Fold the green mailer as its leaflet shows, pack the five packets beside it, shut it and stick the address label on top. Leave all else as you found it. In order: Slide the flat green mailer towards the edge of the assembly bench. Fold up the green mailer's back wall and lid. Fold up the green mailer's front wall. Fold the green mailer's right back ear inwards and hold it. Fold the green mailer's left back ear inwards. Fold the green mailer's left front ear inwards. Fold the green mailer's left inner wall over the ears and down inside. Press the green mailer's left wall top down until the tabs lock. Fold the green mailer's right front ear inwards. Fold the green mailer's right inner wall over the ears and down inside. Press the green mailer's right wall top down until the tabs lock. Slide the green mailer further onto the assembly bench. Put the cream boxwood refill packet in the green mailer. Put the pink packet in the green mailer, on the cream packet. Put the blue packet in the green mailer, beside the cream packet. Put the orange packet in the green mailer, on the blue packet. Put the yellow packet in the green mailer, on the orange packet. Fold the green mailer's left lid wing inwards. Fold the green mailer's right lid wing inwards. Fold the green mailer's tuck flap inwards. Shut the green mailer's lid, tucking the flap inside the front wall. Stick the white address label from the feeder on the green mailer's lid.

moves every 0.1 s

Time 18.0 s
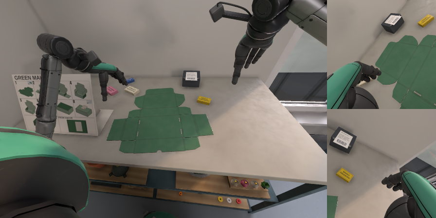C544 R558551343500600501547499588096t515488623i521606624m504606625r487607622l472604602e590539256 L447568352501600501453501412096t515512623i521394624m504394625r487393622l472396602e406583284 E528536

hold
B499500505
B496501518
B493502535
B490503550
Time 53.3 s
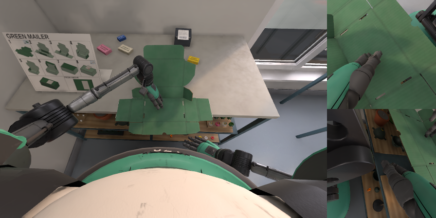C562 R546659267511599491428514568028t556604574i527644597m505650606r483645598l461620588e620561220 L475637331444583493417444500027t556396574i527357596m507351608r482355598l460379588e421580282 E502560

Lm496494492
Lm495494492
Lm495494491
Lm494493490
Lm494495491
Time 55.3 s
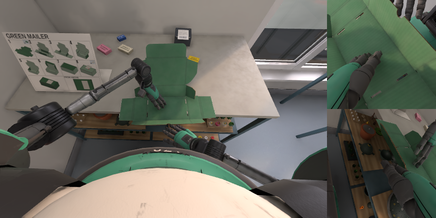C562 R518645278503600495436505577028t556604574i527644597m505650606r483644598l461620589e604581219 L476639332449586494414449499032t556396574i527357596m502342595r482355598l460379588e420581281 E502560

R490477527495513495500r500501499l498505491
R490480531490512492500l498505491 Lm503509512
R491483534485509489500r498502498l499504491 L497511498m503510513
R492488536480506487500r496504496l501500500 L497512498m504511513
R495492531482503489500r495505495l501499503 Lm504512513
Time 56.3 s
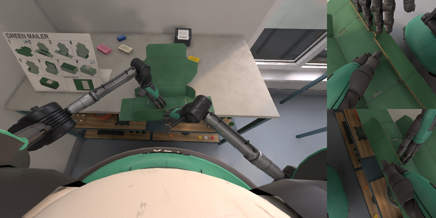C562 R518630292518595474446532578029t556604574i527644597m504652604r481645597l460623585e589593236 L477639332450586494414450498031t556396574i527357596m505343597r482355598l460379588e420581281 E502560

R539482499512476509500r499503496 Lt501500500
R536486513512473508500r502499502 Lt499500500m501514515
R534490525511472507500m501504495r503498503
R533493531511472506500 Lt499500500m501515516
R532493533511472506500r501499501
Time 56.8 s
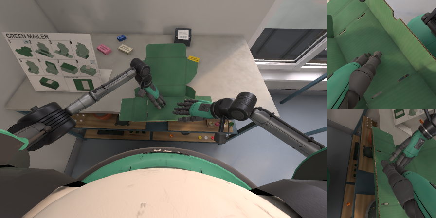C562 R536623300511599502412508547028t556604574i527644597m504649607r482646597l460623585e614572232 L477639332450587494413450498032t556396574i527357596m504343597r482355598l460379588e419581281 E502560

R531493534511472506500m500504495r501499500 Lm501516517
R525492537512473505500 Lm501517518l500501500
R515492543514474501500 Lm502518518
R505493542514477497500 Lm502518518
R499495535512482496500 Lm502519518l499496495
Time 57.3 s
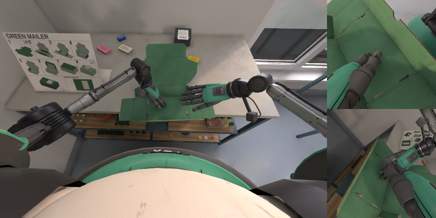C562 R546618320500596528400499502028t556604574i527644597m505650606r483645597l460623585e616567241 L477639332451587494413450498031t556396574i527357596m504344599r482355598l461382591e419581281 E502560

R498497524508488496500 Lm502520518
R499498512
Rm500499500 Lm501520518
R500501500500500500500m500503496
Rm500504495 Lm501520518
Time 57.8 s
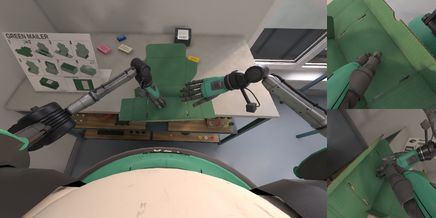C562 R545617326500594535400503491027t556604574i527644597m505648609r483645597l460623585e613570245 L477639332451587495413451498030t556396574i527357596m504345600r482355598l460380588e419581281 E502560

Lm502521518
Lm502521519
hold
R500501503m500499500 Lm502522519
Rm500503496
Ll500498497
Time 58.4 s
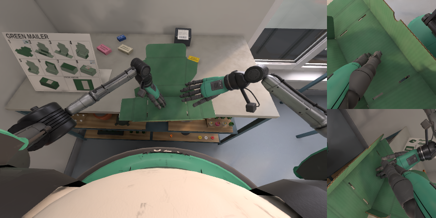C562 R545617327500594535400503491027t556604574i527644597m505648608r483645597l460623585e613570245 L477639332451587495413451499030t556396574i527357596m504345601r482355598l460379588e419581281 E502560

hold
Lm502523519
hold
Rt509494503i499496504m500503496r500500501 Lm502523520
Rt522470519i497485515m500492506r501495506l501499501
Rt516440537i495475521m499475515r502485514l503497505
Rt485415546i495469521m499466516r504471521l507490511
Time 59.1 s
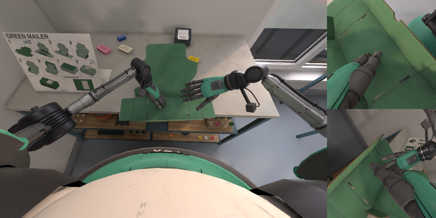C562 R545617327500594535400503491042t575579591i524631610m504641615r483639603l461622587e613570245 L477639332451587495413451499030t556396574i527357596m504346601r482355598l461380588e419581281 E502560

Rt446412533m500468510r503476515l509488512 Lm503524520
Rt447442516i499486507r503480509l508486512
Rt466466500m500490501r501487505l505491507
Rr501492503l503494504
R499501503499500500500t492499499i500495501m500495500r500493502l502496503 L492512496
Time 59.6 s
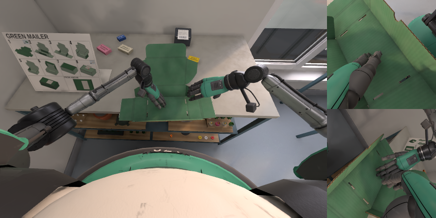C562 R545617327500594535400503491096t521490624i521606624m504607625r487608621l471605602e613570245 L477639332451587495413451498030t556396574i527357596m504346601r482355598l461380588e419581281 E502560

R496502512494499500500t494509500i500489501m500492500r500491500l501494504 L492501496m502525520
R492502523487498500500t495515501i500485501m500488500r500488500l501492504 L493488494
R488503535480497499500t498513500i500488500m500488500r500488500l500492504 L498484478500496508500m502521516
R485503542476496499500t499512500i500488500m500488500r500487500l500491504 L506486462503492504500m500506504
R486501537479496499500t500512500i500488500m500488500r500487500l500490502 L506499467503493502500m499486491
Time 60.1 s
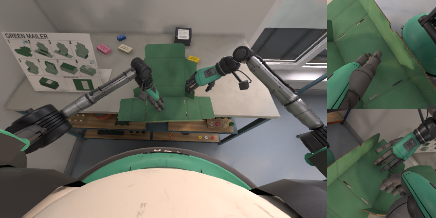C563 R541619338499600509401500486069t515506624i521588625m504592625r487592621l472593608e599575265 L477633322447584492416446493018t556396574i527357596m506370621r482355598l461379588e416582277 E502560

R490500526484497499500t500513500i500488500m500488500r500488500l500488501 L502512484m498481486
R495501514491499499500t500511500i500489500m500488500r500488500l500488500 L500517496m498484487
Rt500503500i500495500m500489500r500494500l500495500 L501515499m499492492
Rt500502500i500497500m500495500r500495500l500495500 L500514499m499494494
Rt500498500m500501500r500496500 L499515499m498493493
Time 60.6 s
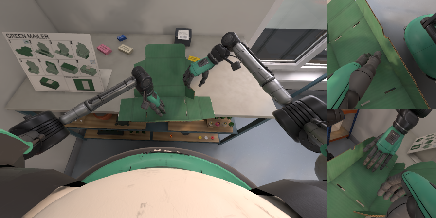C562 R539619346500600494401499484042t515518625i521574625m504575625r487577621l473579609e589573279 L478637320449586493415449489025t556396574i527357596m506356611r482355598l461379588e415583275 E502560

Rt501507499i500495499m500500499 L499514499m497491492
R502502503500500500500t500501500i500499500m500498500r500499500 Lm497490490
Rt500505499i500498500m500498500r500499500 Lm496488487
Rt501512498i500495499m500496500 L500510499m497491489
Rt500499500i500501500m500499500 Lm497494492
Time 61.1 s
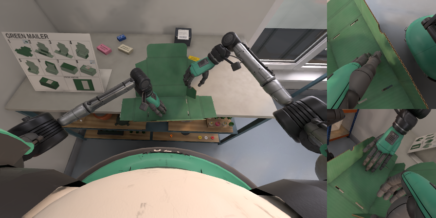C562 R539619345500600494401499484033t515524624i521570625m504574625r487573621l472576609e589573278 L478639320450587493414450490031t555396574i527357596m504344598r482355598l461379588e414584273 E502560

Lm498495493
Rt499493501 Lm499498497
Lm499500500
Lm500502503
R502502501 Lm501503505r500499499
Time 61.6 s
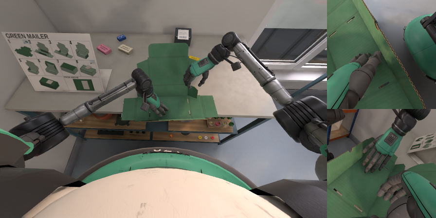C562 R539619345500600494401499484037t515521624i521572625m504573625r487573621l472576609e589573278 L478640319449586493415448490034t555396574i527357596m502338590r482355598l461379588e415584274 E502560

R507505502500499500500 Lm501504507r500500499
R510510502 Lm501505508r500501500
R510516502 Lm502506509l500501500
R507522501 Lm502508511
R503524499 Lm502509512
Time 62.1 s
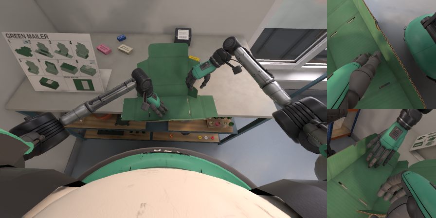C562 R542626346500600494401499483037t515521624i521572625m504573625r487573621l472576609e588573278 L478640320449586493415449489033t555396574i527357596m503339592r482356597l461381590e415584274 E502560

R501525498 Lm502510512r500499500l499496495
R500525498 Lm502510512
R500522498 Lm502511513
R500517498 L496506498498500505500m502513515
R498511499500501500500t500505500i500495500m500496500r500495500l500495500 Lm502514516
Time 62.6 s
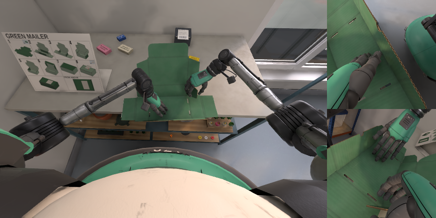C562 R543637345500600494401499483037t515521624i521572625m504573625r487573621l472576609e586576277 L479639320450586493414449489032t555396574i527357596m504341595r482355597l461379588e415584274 E502560

R494504498500503500500 Lm502515517
R492499497500506499500t500505500m500496500r500495500l500495500 Lm502515517
R491498496500507499500t500504500i500495500m500496500r500495500l500495500 Lm502516517
R490498496500508499500t500503500m500496500r500495500l500495500 L495506498m502515516
R489498498500511500500t500504500i500495500m500496500r500495500l500495500 Lm502516517
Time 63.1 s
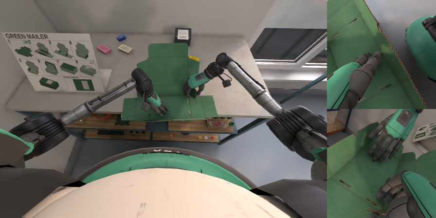C562 R539638343501600494400500491026t515526624i521566625m504568625r487566622l472569609e587578273 L479639320450587493414450489032t555396574i527357596m504343597r482355597l461379588e414584274 E502560

R489499498500513500500t500504500i500495500m500496500r500495500l500495500 Lm502517517
R489499499500513499500t500504500i500495500m500496500r500495500l500495500 Lm502517518
R489500500500514499500t500504500i500495500m500496500r500495500l500495500 Lm502518518
R489500501500516499500t500499500i500495500m500496500r500495500l500495500 Lm502519518
R489501501500517499500i500495500m500496500r500495500l500495500 Lm502519518
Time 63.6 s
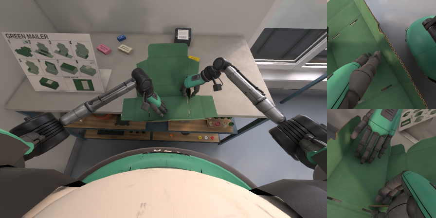C562 R533637343500600493402501518014t515531624i521558625m504561625r487558622l472560609e589581268 L479639320451587493414450489031t555396574i527357596m504345600r482355597l461379588e414584274 E502560

R489502502501519499500i500495500m500496500r500495500l500495500 Lm502518517
R491502502501516499500i500495500m500496500r500495500l501495500 Lm502518516
R495501501500509499500i500495500m500495500l501496500
Rm500495500l501500500
Rm500495500 Lm502518516
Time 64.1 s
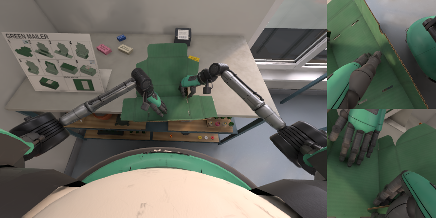C562 R530638343500600494408503539011t515527625i521551626m504554625r487552622l472556610e589583265 L479639320451587493414451489030t555396574i527357596m505346601r482355597l461379588e414584274 E502560

Rt501506499i499497499m500501500r500496500l500499499
Rt501513497i499494498m500500499r500495500 Lm501518516
R500501499503500500500t502519495i499492496m500499498r501497499l500499500
R500503496509500500500t502519494i499492496m500497498r501495498 Lm501519517l500501500
R501504493513501501500t502517495m500497499r501494497
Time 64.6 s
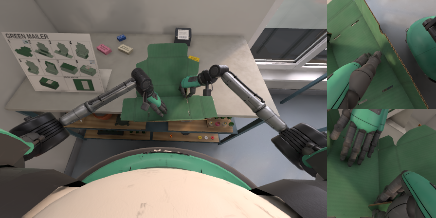C563 R530638343501600500408501538001t515533624i520546624m504552623r487552623l472557610e591583262 L479639320451587493414451489030t555396574i527357596m505346601r482355597l461379588e415584274 E502560

R501504491515501501500t501515495i499493497r501494497l501497499e516502476
R501505491515501501500i500492497 Ll499496495
R501506492516500501500r502493497
R501506493516500501500r501494497
R501506494515501501500
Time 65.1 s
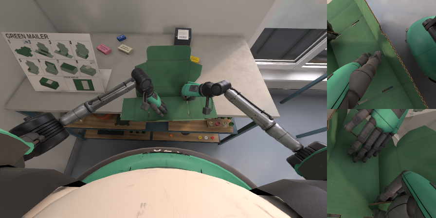C562 R530641339499596527408489537000t515534624i521546624m504551624r487552623l472556609e598585250 L479639320451587493414451489030t555396574i527357596m505347602r482355597l461380589e414584274 E502560

R501505495513501501500
Rr501495498
Lm500519516
hold
hold
